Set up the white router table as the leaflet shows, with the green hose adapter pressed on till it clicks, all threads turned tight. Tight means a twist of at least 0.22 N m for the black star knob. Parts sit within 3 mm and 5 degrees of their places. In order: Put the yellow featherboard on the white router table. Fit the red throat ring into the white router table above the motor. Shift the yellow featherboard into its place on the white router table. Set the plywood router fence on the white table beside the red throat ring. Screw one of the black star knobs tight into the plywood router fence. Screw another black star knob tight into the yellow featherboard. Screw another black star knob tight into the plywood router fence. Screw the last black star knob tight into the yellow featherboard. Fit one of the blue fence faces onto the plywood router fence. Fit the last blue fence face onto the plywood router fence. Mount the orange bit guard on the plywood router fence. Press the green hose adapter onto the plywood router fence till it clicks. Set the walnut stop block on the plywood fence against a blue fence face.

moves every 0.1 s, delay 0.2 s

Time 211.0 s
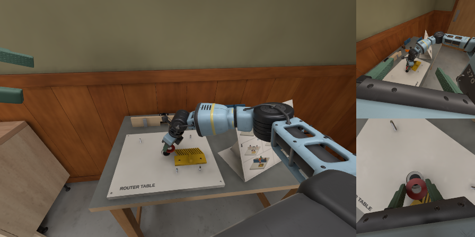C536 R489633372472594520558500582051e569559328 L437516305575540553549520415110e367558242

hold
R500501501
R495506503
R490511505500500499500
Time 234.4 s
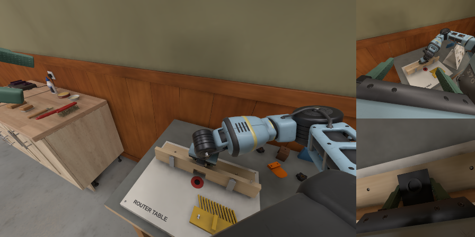C536 R531631347517592535590500456070e594557321 L436516305575540553549520415110e367558242

R500503499
R500503499
R500503499
R499503499
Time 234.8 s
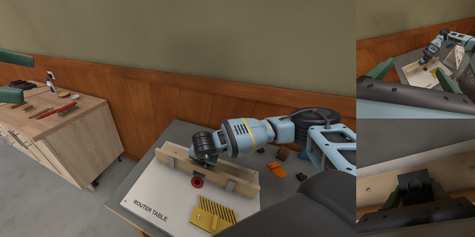C536 R532633347517592535590501455070e594559321 L436516305575540553549520415110e367558242

R499503499
R500502499
hold
R500501499500500500500
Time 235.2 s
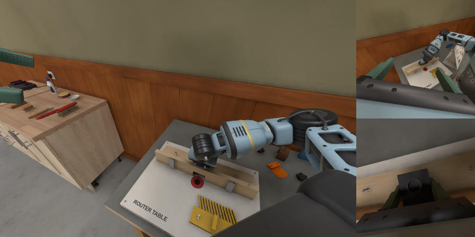C536 R532635347517592534590500455070e594559321 L436516305575540553549520415110e367558242

R500498499
hold
hold
hold
hold
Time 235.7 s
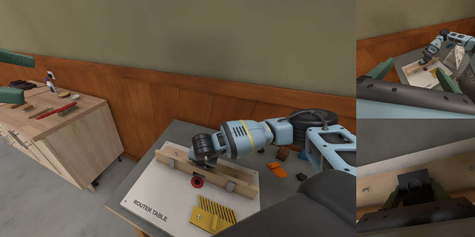C536 R532635347517592534590500456070e594559321 L436517305575540553549520415110e367558242

hold
R500500500500500500516
hold
hold
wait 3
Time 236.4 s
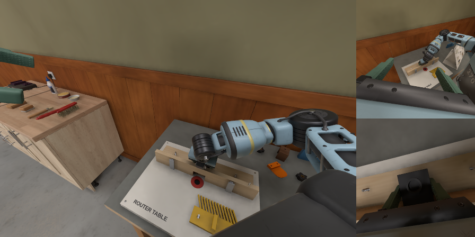C536 R532635347517592534590500456075e594559321 L436517305575540553549520415110e367558242

R500493500
R500480500
R500472500
R501472500
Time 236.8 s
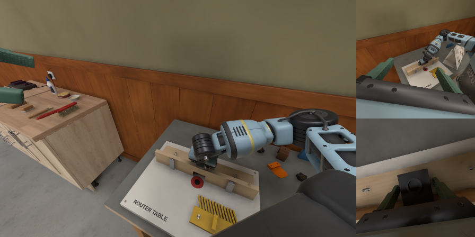C536 R532633347517592534590500456086e595558321 L436517305575540553549520415110e367558242

R500480500
R500491500
R500498500
hold
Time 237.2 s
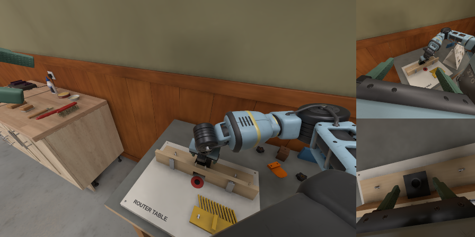C536 R531623347517593534590500456086e596554321 L436517305575540553549520415110e367558242

R500500500501500500500
R500500500
hold
hold
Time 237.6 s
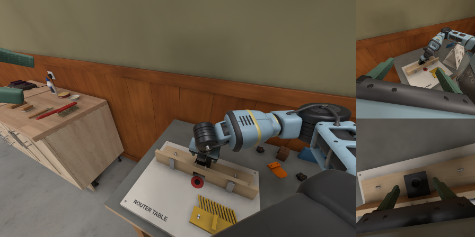C536 R532623347517592535590501456086e596554321 L436517305575540553549520415110e367558242

hold
R500500501
hold
R500500501
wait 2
R511500510499490498500
R523500521499479497500
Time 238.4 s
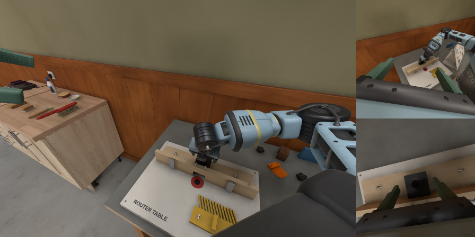C536 R532623348517592535590501456086e596554321 L436516305575540553549520415110e367558242

R532500529499471497500e535491480
R538501533499466495495e535487477
R541500532499465493500e529487478
R542499531499464491486e526490479
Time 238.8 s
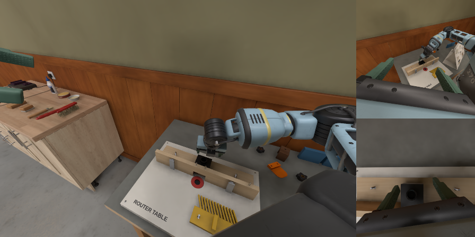C536 R543623357509593537599495488086e609551313 L437516305575540553549520415110e367558242

R544501528498465488500e520494483
R549501527499464485493e517496484
R550500524500464483500e514497485
R550501519499464482500
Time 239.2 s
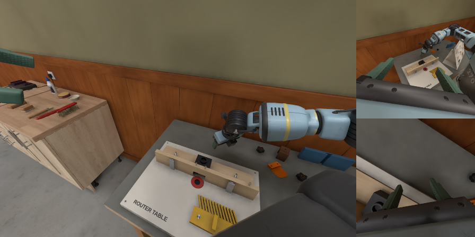C536 R562623369503593536590481540064e619547305 L437516305575540553549520415110e367558242

R550500516498464482500
R550501512498463482500
R550500510497462482500
R546500505495464485500
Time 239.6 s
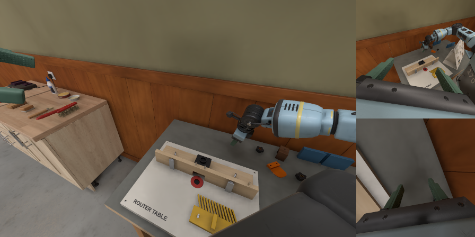C536 R584624378507593536549465580063e624548299 L436517306575540553549520415110e367558242

R542501502492466488500
R536501499490467492500
R532502496487469495500
R530502494485470497500
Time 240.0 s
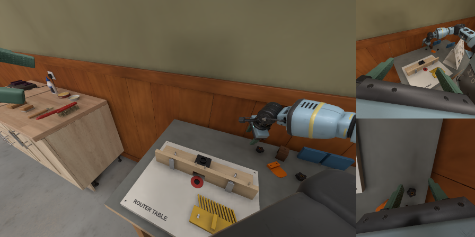C536 R604624379508595530494470595063e627549295 L436517306575540553549520415110e367558242

R530502494484469498500
R528503493484471499500e488498515
R519509495488479499500e487499516
R510512498494488499500
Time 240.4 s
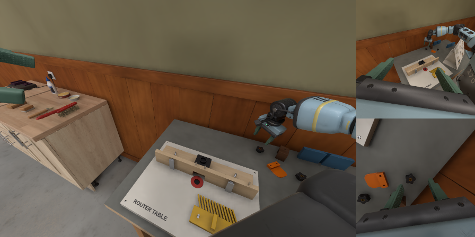C536 R617625376501600509451493587063e624549299 L436517306575540553549520415110e367558242

R505509499
R502503499
R500500499500500500500
hold
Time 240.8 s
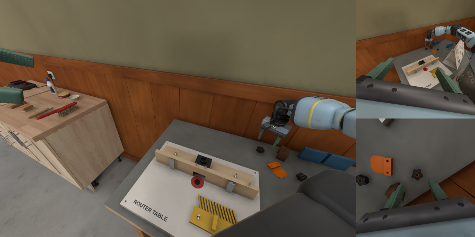C536 R622629374500600500438500579063e622549301 L437516305575540553549520415110e367558242

R499503501500501500500
R496514501500507500500
R493525501499512500500
R494530501499510500500
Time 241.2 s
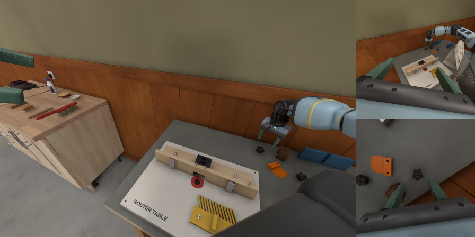C536 R621630374500600500440500580063e621550302 L436516305575540553549520415110e367558242

R497529501500506500500
R499524500
R499518500
R499510500
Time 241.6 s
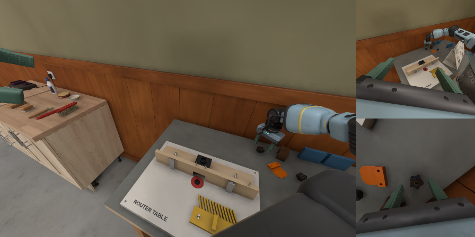C536 R620642374500600499450501587063e617555306 L437517305575540553549520415110e367558242

R500503500
hold
R500500500500500500462
R500500500
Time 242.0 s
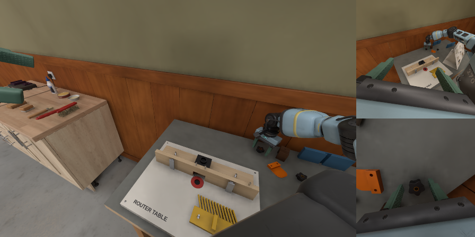C536 R619646374500600500450500587063e616556307 L437516305575540553549520415110e367558242

hold
hold
hold
hold
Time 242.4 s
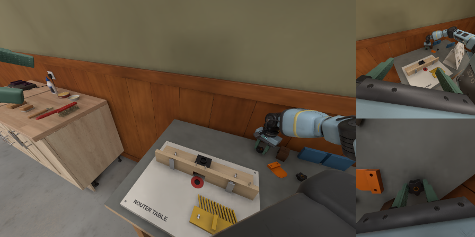C536 R619646374500600500450500587036e616556307 L436516305575540553549520415110e367558242

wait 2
R497486500501499500500
R492472500503496499500
R477468499507489497500
R462471498510483495500
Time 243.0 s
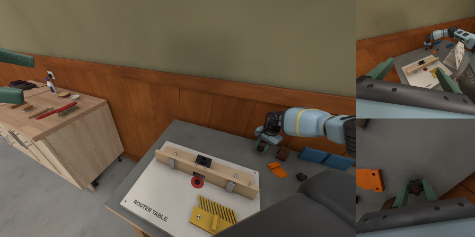C536 R618640374501600502448499585036e619553304 L436516305575540553549520415110e367558242

R453474499512480494500e510488489
R450476499512479494500e506490493
R448480498511478495500e502492497
R447483497510477495500
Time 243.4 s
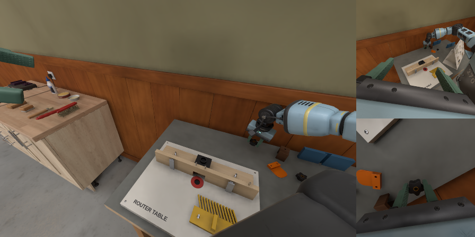C536 R599628375507598520425492566036e624548299 L437516305575540553549520415110e367558242

R445485497508476495500
R446491495505477496500
R444495495503477496500
R443497495502476496500
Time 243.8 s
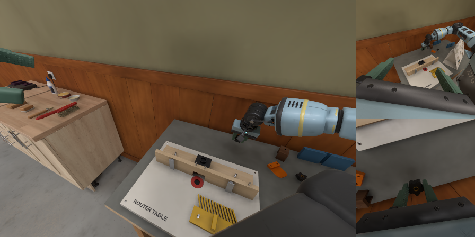C536 R575622374504594533407492535036e621546302 L436517306575540553549520415110e367558242

R444499495500476496500e473492524
R444500495499476496500e469491525
R444501494498477496500e466493524
R444501493496477496500e462495523
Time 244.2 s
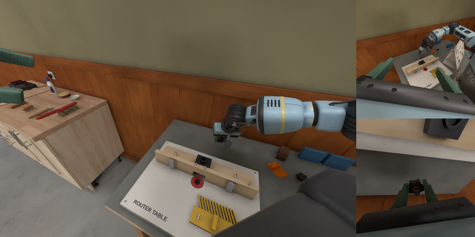C536 R550621372498594535400498499036e609542312 L437516305575540553549520415110e367558242

R444502493493476495500e457495523
R446504493491477495500e453498522
R446504492489477494500
R446503492488477493500
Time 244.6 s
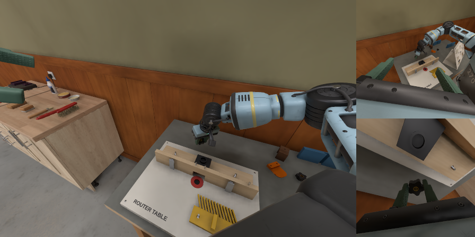C536 R525623370494597523407503464036e591541323 L436517306575540553549520415110e367558242

R450505492488478494500
R456505493489480495500
R471509495493487496500
R486513498497494498500
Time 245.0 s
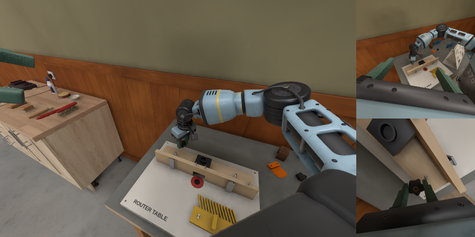C536 R504625367498600503424501435036e567545329 L436517306575540553549520415110e367558242

R497510500499498500500
R500503500
hold
hold
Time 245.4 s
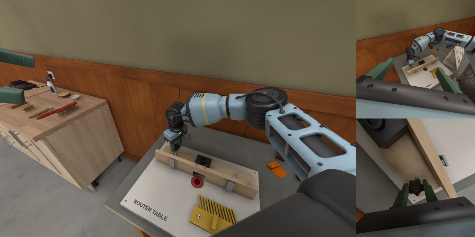C536 R500628367500600500427500431036e561548329 L436517306575540553549520415110e367558242

R500503498500500499500
R500507497
R500508497
R500506499
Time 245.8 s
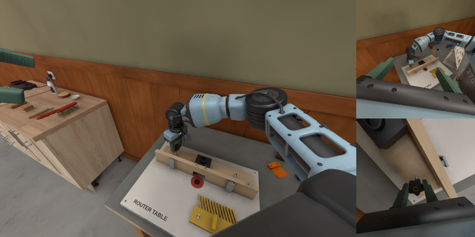C536 R500630366501600500427500431036e561548330 L436517306575540553549520415110e367558242

R500504500
R500503500
R500502500
hold
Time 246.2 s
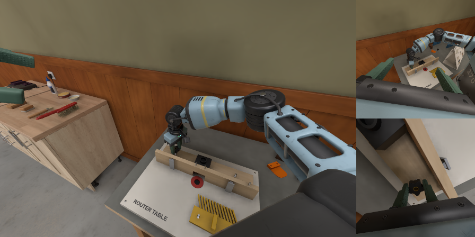C536 R500632366500600500427500431036e561549330 L436517306575540553549520415110e367558242

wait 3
R501501501
R501502501
R501504500
R500505500
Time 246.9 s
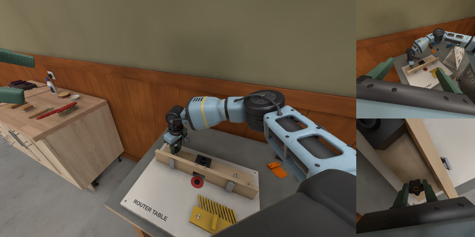C536 R500632366501600500427500431036e561550330 L436517306575540553549520415110e367558242

R500506500
R500507500
R500510500499500499500
R500501501500500500500
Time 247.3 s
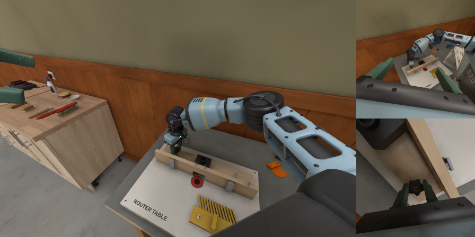C536 R500633366500600500427500431036e561550330 L436517306575539553549520415110e367558243

R500501500500500500500
hold
hold
hold
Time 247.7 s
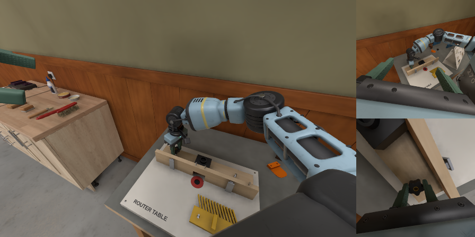C536 R500633366500600500427500431036e561550329 L436517306575540553549520415110e367558242

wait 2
R500501500
R499502501
hold
R499502500
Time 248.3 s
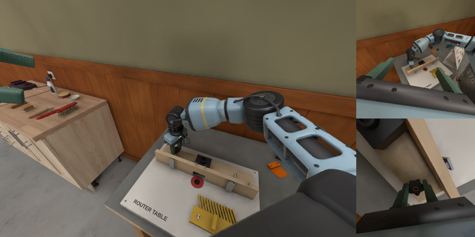C536 R500633366500600500427500431036e560551330 L436517306575540553549520415110e367558242

R499500499
R500499498
R501499499
R502500500
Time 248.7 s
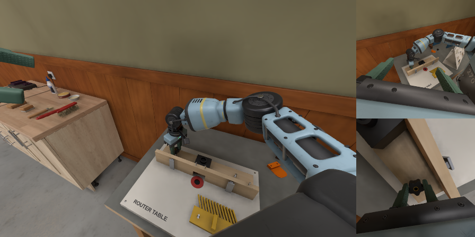C536 R500634366501600500427500431036e560551329 L436517306575540553549520415110e367558242

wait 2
R501500500
R500501500
R500503500
R500505500
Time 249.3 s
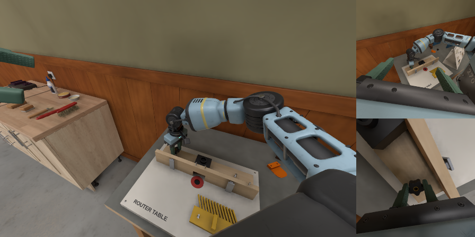C536 R500634366500600500427500431036e561551330 L436517306575540553549520415110e367558242

R500505500
R500505500
R500506500
R500506500
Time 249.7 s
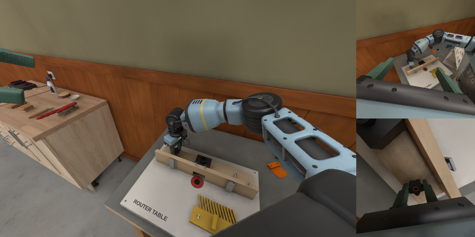C536 R500636366501600500427500431036e560552329 L436517306575540553549520415110e367558242

hold
hold
hold
hold
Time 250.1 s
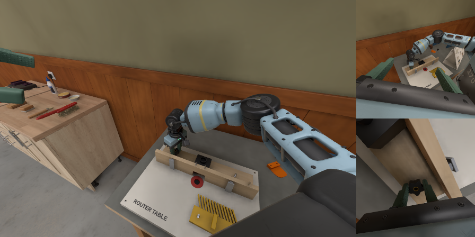C536 R500637366501600500427500431036e560553330 L436517306575540553549520415110e367558242

R501502500500524500508
R500501500500549499500
R500501501500558499500
R501501501500558500500e497495500
R501501501500559500500
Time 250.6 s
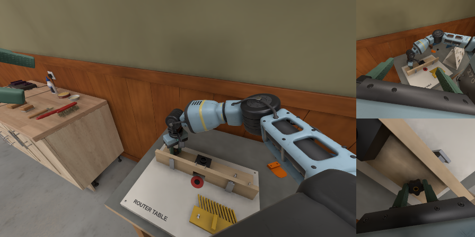C536 R500636366501600500404501471036e559552330 L436517306575540553549520415110e367558242

R502501501500558500500
R503501501500558500500
R503501501500559500500
R504501501500559500500e498495500
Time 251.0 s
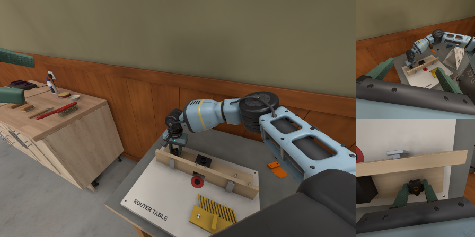C536 R499637366501600500416501554036e558551330 L436517306575539553549520415110e367558242

R504501500500559499500
R505501500499558499500
R505501499499559499500
R505501499499559499500
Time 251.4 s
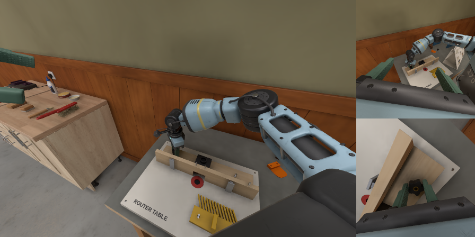C536 R499637367500600500486500599036e557549330 L436517306575539553549520415110e367558242

R505501498499559499500
R505501497499558499500e497493500
R505501497499558499500e496492500
R505501497498559499500e497494500
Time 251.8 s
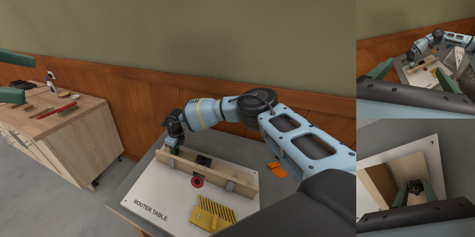C536 R499637367500600501568500574036e556547329 L436517306575540553549520415110e367558242

R504501496498559499500
R504501496499558499500
R504501496499558499500
R503501496499558499500
